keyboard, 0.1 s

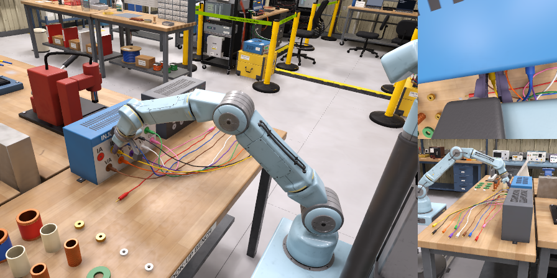R -290 601 937, -44 86 26, 51 0 86, 12. Camera 1596, 3 50 87, 100 -6 0

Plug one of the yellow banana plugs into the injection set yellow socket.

> z9
